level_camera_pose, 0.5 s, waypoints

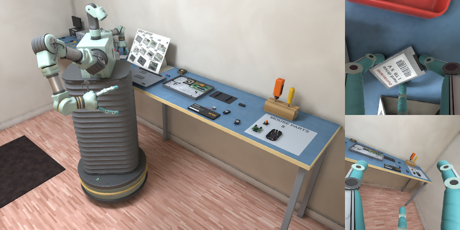R -306 688 1265, 86 8 50, 49 4 -87, 142, tips 0 -82 147, 71 41 147, -71 41 147. L -468 954 2557, 0 100 0, 4 0 100, 79, tips 0 46 147, 42 -24 146, -42 -24 146. Base. Camera 1788, 0 53 85, 100 1 0
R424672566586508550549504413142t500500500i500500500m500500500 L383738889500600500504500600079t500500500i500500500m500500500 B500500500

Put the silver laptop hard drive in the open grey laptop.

R423672566586508550549504413142 L383739889500600500505500600057t500481496i475514494m525514494
